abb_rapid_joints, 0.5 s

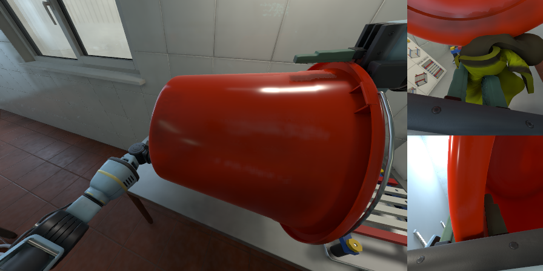R joints 130 74 -82 120 -26 34 44, 438 -169 550, 28 95 -10, -2 -10 -99, 24. L joints 63 23 -38 67 131 -78 62, 532 63 199, -17 -99 4, -86 13 -49, 18. Torso joints 443. Base. Head 0 40. Camera 179 0 615, 77 0 -64, 0 -100 0
T_ROB_R: MoveAbsJ [129.5,74.3,-82.4,119.7,-25.6,34.5,44.2], vmax, fine, tool0;
T_ROB_R: g_MoveTo 24.1;
T_ROB_L: MoveAbsJ [62.8,23.0,-38.0,67.4,131.2,-77.6,61.8], vmax, fine, tool0;
T_ROB_L: g_MoveTo 18.3;
Set_torso [442.7];
Set_base [0.0,0.0,0.0];
Set_head [0.1,39.9];

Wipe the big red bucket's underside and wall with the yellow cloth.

T_ROB_R: MoveAbsJ [127.5,72.9,-80.6,117.3,-21.4,39.0,40.4], vmax, fine, tool0;
T_ROB_R: g_MoveTo 0.0;
T_ROB_L: MoveAbsJ [67.0,19.6,-37.1,60.4,130.2,-80.2,55.6], vmax, fine, tool0;
T_ROB_L: g_MoveTo 10.9;
Set_base [0.0,-0.2,0.0];
